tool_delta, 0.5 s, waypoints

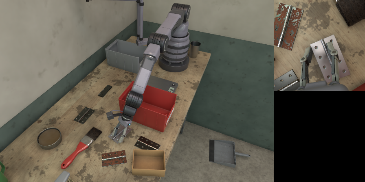R -86 744 535, -37 89 -26, -67 -6 74, 33. Camera 763, 0 66 75, 100 0 0

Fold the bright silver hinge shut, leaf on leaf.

R504503503493499514510
